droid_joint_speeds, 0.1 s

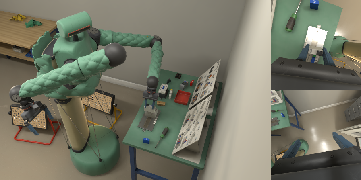R joints 131 16 60 138 -112 -92 31, 104 -661 520, 41 -15 -90, -22 -97 6, 110. L joints 75 26 -90 116 -102 72 -10, 593 -116 154, -6 -30 -95, -99 16 1, 44. Torso joints 796. Base. Camera 748 -1362 1534, -15 71 -69, 98 18 -3

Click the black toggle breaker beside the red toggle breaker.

[0.00, -0.01, -0.01, 0.01, -0.01, 0.00, -0.01, 0.00, -0.20, 0.03, -0.12, -0.08, -0.24, -0.20, -0.17, 0.69, 0.001, 0.000, 0.000, 0.00]
